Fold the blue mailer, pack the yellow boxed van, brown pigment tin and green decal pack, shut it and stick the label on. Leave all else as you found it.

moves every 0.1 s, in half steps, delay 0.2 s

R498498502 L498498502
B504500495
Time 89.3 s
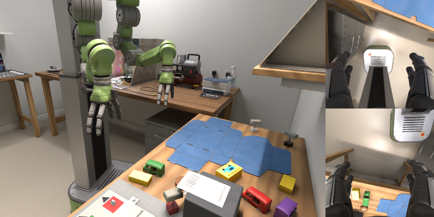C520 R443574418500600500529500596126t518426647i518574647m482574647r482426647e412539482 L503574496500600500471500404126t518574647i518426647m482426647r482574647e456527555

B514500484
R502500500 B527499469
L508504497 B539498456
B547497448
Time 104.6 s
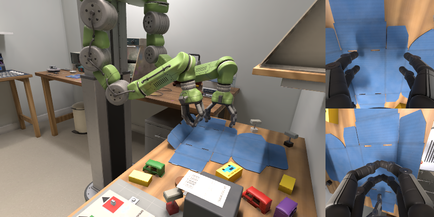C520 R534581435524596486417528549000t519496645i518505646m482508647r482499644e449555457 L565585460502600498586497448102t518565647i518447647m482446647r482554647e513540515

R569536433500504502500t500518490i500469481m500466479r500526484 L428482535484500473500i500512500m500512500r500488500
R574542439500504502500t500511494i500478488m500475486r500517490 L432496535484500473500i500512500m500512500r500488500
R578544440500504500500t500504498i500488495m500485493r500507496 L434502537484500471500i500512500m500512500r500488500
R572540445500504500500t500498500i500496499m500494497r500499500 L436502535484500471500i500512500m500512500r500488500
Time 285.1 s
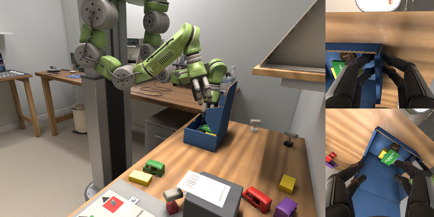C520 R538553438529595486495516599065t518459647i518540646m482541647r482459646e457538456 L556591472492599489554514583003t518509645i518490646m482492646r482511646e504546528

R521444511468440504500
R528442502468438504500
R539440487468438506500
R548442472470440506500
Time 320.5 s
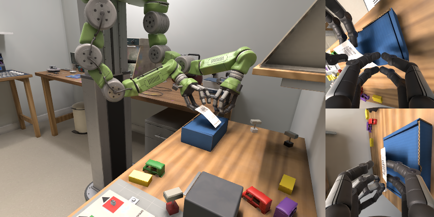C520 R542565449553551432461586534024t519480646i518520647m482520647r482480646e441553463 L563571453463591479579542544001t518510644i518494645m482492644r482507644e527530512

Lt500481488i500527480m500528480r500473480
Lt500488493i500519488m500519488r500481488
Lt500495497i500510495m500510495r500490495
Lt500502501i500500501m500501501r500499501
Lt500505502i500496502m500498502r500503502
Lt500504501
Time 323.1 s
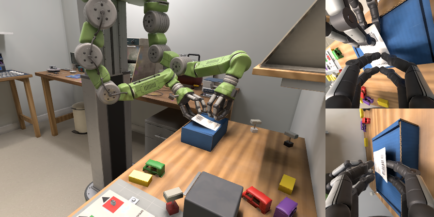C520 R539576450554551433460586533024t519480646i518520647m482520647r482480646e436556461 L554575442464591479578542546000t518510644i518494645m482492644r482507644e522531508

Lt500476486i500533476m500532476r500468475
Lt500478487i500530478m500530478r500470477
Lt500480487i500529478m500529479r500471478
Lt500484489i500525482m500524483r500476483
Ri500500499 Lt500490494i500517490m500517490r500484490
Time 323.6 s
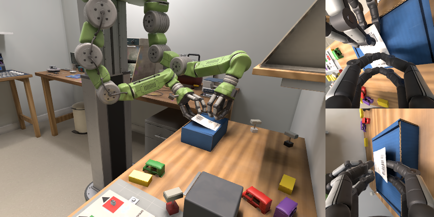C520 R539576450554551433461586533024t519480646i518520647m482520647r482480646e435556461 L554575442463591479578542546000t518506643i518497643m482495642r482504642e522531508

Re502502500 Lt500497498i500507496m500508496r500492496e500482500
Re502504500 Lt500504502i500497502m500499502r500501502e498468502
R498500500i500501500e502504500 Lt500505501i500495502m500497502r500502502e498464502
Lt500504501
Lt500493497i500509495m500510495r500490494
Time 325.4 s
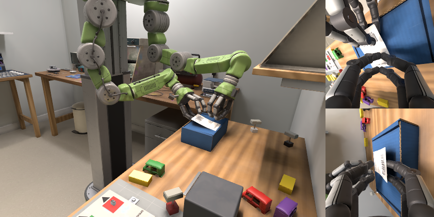C520 R539576450554551433460586533024t519480646i518520647m482520647r482480646e436556461 L554575442463591479578542546000t518507643i518497643m482495643r482505643e522525509

Ri500499499 Lt500498498i500505498m500506497r500494497
Lt500504501i500496502m500498501r500502501
Li500496502m500498501r500502501
hold
Ri500501500 Lt500491496i500511494m500511494r500489494
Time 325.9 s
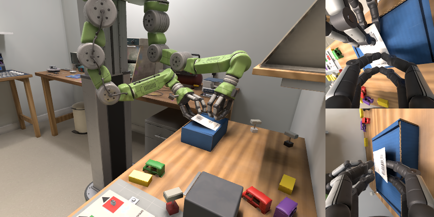C520 R539576450554551433461586533023t519480646i518519646m482520647r482480646e436556461 L554575442463591479578542546000t518510644i518495644m482493644r482506644e522525509

Lt500481491i500526484m500526484r500474484
Lt500477487i500531477m500532477r500469477
Ri500501501 Lt500484491i500524484m500524484r500476484
Lt500491496i500515492m500515492r500485492
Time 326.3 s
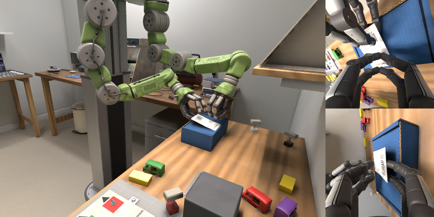C520 R539576450554551433460586533024t519480646i518520646m482520647r482480646e436556461 L554575442463591479578542546000t518507643i518496643m482494643r482504643e522525509

Lt500498499i500505498m500505498r500495498
Ri500499500 Lt500504501i500497502m500497502r500503502
Lt500504501i500497502
Lm500499501
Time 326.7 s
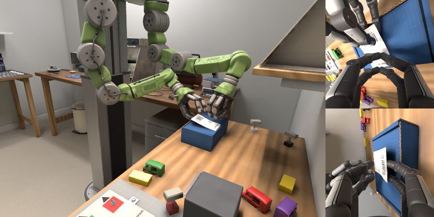C520 R539576450554551433461586533025t519480646i518521647m482520647r482480646e436556461 L554575442463591479578542546000t518508643i518496644m482494643r482505643e522525509

Lt500492497i500512494m500513494r500487494
Lt500481490i500526483m500527483r500473483
Lt500477486i500531476m500533476r500467476
Lt500483490i500523484m500525484r500475483
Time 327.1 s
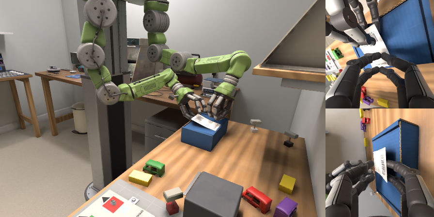C520 R539576450554551433461586533024t519480646i518520647m482520647r482480646e436556461 L554575442463591479578542546000t518508643i518496644m482494644r482505644e522525509

Lt500491495i500514492m500516491r500484491
Lt500498499i500505498m500506497r500494497
Lt500504501i500496502m500498501r500502501
Lt500504501i500496502m500498501r500502501
Ri500499499
Lt500492497i500510495m500510495r500490495
Lt500481491i500525484m500525485r500475485
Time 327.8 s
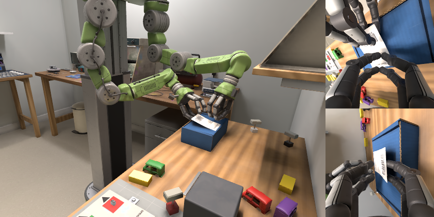C520 R539576450554551433461586533024t519480646i518520647m482520647r482480646e436556461 L554575442463591479578542546000t518510644i518494645m482492644r482507644e522525509

Lt500476487i500532477m500532477r500468477
Ri500501500 Lt500483491i500524484m500525484r500475484
Lt500491495i500516491m500516491r500484491
Ri500501501 Lt500498498i500506497m500506497r500494497
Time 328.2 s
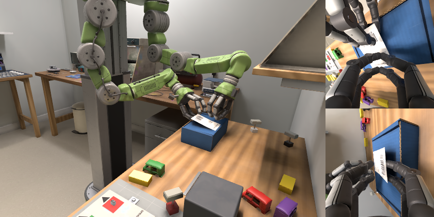C520 R539576450554551433461586533023t519480646i518519646m482520647r482480646e436556461 L554575442463591479578542546000t518506643i518496643m482495643r482504643e522525509

Lt500504501i500497502m500497502r500503502
Lt500504501i500496502
hold
Lt500493497i500510495m500512495r500488494
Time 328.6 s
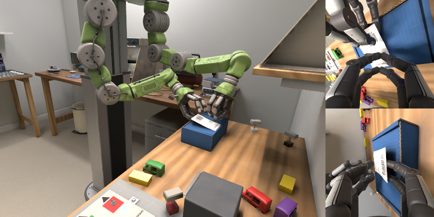C520 R539576450554551433460586533024t519480646i518520647m482520647r482480646e436556461 L554575442463591479578542546000t518509643i518495644m482493643r482506644e522525509

Lt500481491i500525484m500526484r500474484
Lt500476487i500532477m500533477r500467476
Lt500483491i500524484m500526483r500474483
Lt500491495i500516491m500517490r500483490
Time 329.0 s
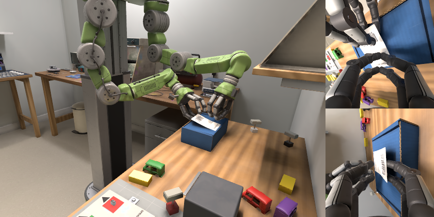C520 R539576450554551433460586533024t519480646i518520647m482520647r482480646e436556461 L554575442463591479578542546000t518507643i518496643m482495643r482505643e522525509

Lt500498498i500506497m500507496r500493496
Lt500504501i500497502m500498501r500502501
Ri500499499e504512502 L496496498498508502500t500504501i500496502m500498501r500502501
L494492496494520506500
L491496493493528511500t500491496i500513493m500513493r500487493
L487504489495532512500t500480489i500528482m500527482r500473482
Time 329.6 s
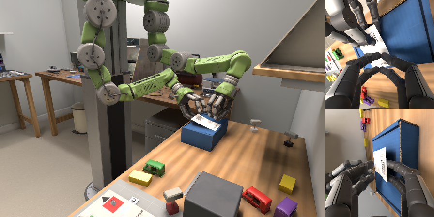C520 R539576451554551433461586533024t519480646i518520647m482520647r482480646e436557461 L554574442462590479579543544000t518510644i518494645m482492644r482507644e522525508

L481514489497530510500t500477487i500531477m500531477r500469477
L483516491496526506500t500484492i500522486m500523486r500477485
Ri500501501 L486518495498518504500t500492496i500514493m500514493r500486493
L490518499500508502500t500499499i500504498m500504498r500496498
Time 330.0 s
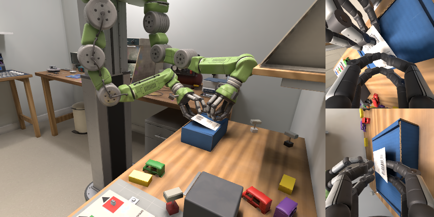C520 R539576450554551433461586533023t519480646i518519646m482520647r482480646e436558461 L551575440451586486583551524000t518507642i518497643m482495642r482504642e527520503

L494518502t500504501i500496502m500497502r500503502
L496518502m500498502
L498514502
L498512500t500492497i500513493m500515493r500486493
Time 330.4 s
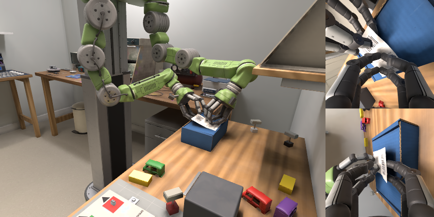C520 R539576450554551433461586533024t519480646i518520647m482520647r482480646e436558461 L549580439448585490583553516000t518509643i518495644m482493643r482506643e528520501

L498510500t500482491i500528482m500529482r500473483
Ri500497499 Lt500478488i500533477m500535476r500468478
hold
Ri500496498 Lt500479488i500533477m500536476r500469479
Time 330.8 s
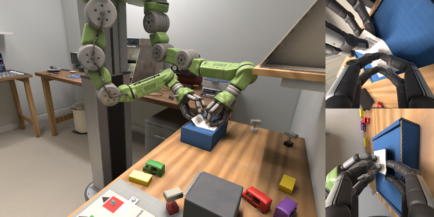C520 R539576450554551433461586533026t519480646i518522648m482520647r482480646e436558461 L549582439448585489583553517000t519506642i518496644m482493644r482503642e528521501

Lt500479488
L494506502t500479488i500534477m500537476r500469479
L494508502r500469479
R496496502i500497498 L494510502t500479488i500535476m500538475
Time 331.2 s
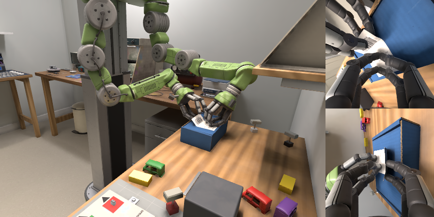C520 R539576450554551433461586533025t519480646i518521647m482520647r482480646e436558461 L550582439449585489583553517000t519504642i518495644m482492645r482501642e528522501

R494496504 Lt500479488r500468478
R492498505i500496498 Lt500479488i500536475m500539474
R490496505i500495498
R490496507i500494498 Lt500479488m500540473r500468477
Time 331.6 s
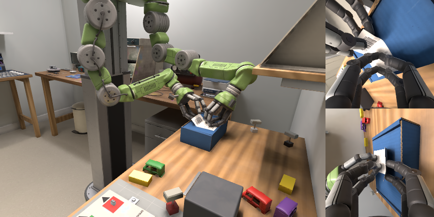C520 R538576451554551433461586533026t519480646i518522647m482520647r482480646e436558461 L550582439449585489584552516000t519503643i518494645m482492646r482501643e528522501

R490496507i500498500 Li500537474
R492498505i500501501
Ri500502501
Ri500502501
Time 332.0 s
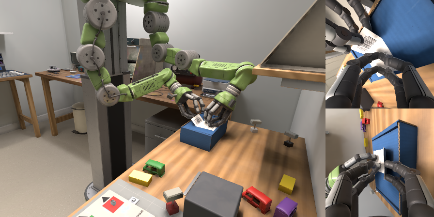C520 R537576452554551433461586533021t519480646i518517645m482520647r482480646e435558461 L549582439449585489584552516000t519503643i518494646m482492646r482501644e528522501

hold
hold
hold
R496500502
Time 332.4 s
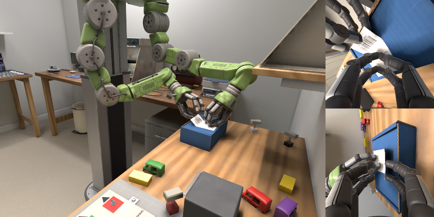C520 R536575452554551433461586533024t519480646i518520647m482520647r482480646e435558461 L549582439449585489583553516000t519503643i518494646m482492646r482501644e528522501

R492500505
R490500505
R490500505
R488498507
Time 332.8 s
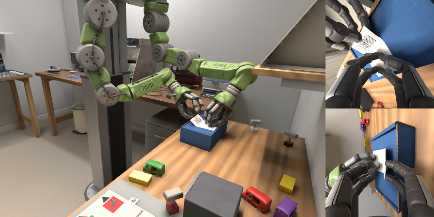C520 R536576453554551433461586533024t519480646i518520647m482520647r482480646e434558461 L549582439449585489583553516000t519503643i518494646m482492646r482501644e528522501

R488498507
hold
hold
hold
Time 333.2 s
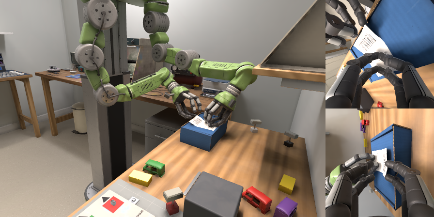C520 R534576454554551433461586533024t519480646i518520647m482520647r482480646e433558460 L549582439449585489583553516000t519503643i518494646m482492646r482501644e528522501

R498500500
hold
R492500505
R482498507
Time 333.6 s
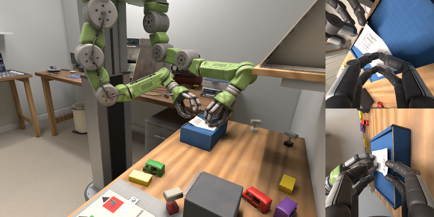C520 R533576454554551433461586533024t519480646i518520647m482520647r482480646e433558460 L549582439449585489583553516000t519503643i518494646m482492646r482501644e528522501

R470494502500498500500
R461492491500494500500
R454488475500492500500
R447484460500490500500
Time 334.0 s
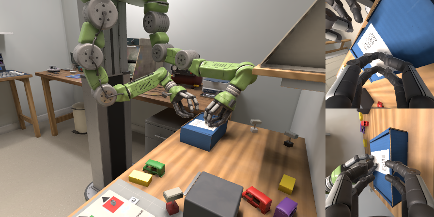C520 R530575455554551433460586533024t519480646i518520647m482520647r482480646e431558459 L549582439449585489583553516000t519503643i518494646m482492646r482500644e528522501

R444482446500488500500
R443480436498486500500
R443478430498486500500
R443478430500486500500
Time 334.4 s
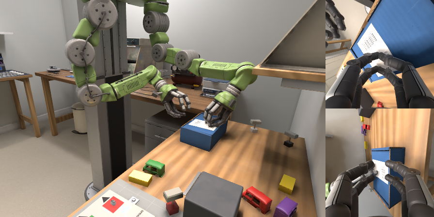C520 R519572447559551438458586530024t519480646i518520647m482520647r482480646e415555450 L549582439449585489583553516000t519503643i518494646m482492646r482501644e528522501

R443478432500484500500
R447478438498486498500
R467486462498492498500
hold
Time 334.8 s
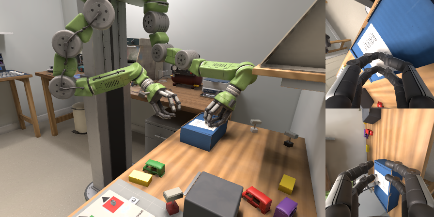C520 R506567432566552446454585525024t519480646i518520647m482520647r482480646e390546451 L549582439449585489583553517000t519503643i518494646m482492646r482501644e528522501

hold
hold
hold
hold
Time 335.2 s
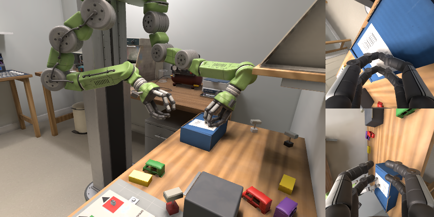C520 R502566428568551448453586522024t519480646i518520647m482520647r482480646e383542459 L549582439449585489583553516000t519503643i518494646m482492646r482501644e528522501

L496494502
L498480500502504500500
L502472496502514494500r500467476
L504474494501524486500
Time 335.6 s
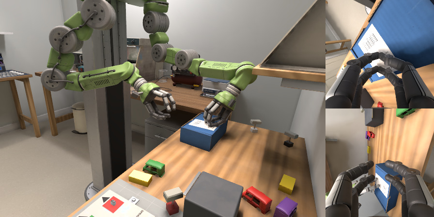C520 R502566428568551447453586522024t519480646i518520647m482520647r482480646e383542459 L549581439448585490583553516000t519503644i518494646m482492646r482501644e528522501

L504482494501530482500
L503490492503530480500e490486479
L505496492500528478500e487496483
L506500494498526478500e483500489
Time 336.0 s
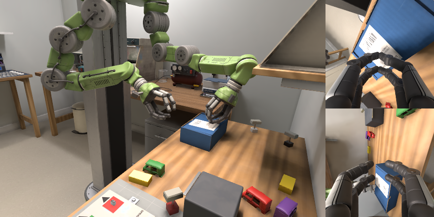C520 R502566428568551447453586522024t519480646i518520647m482520647r482480646e383542459 L550577438457590499590543501000t519503644i518494646m482492646r482501644e527516497

L506500494497526480500t500481488i500534477m500536476r500470479
L504504496497526480500t500488493i500525485m500528484r500478486
L502508498496528478500t500495497i500516492m500518491r500488493
L500512500495526480500t500502500i500506498m500508497r500498499
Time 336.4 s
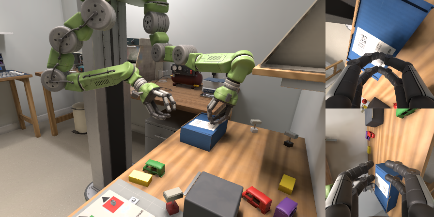C520 R502566427568551447453586522024t519480646i518520647m482520647r482480646e383542459 L552577436472596505594528481000t519503644i518494646m482492646r482501644e524516495

L498522500497516488500t500503500i500502499m500504498r500500499
L500528500t500502500
L502518502
L500508504t500496499i500509496m500511495r500492497
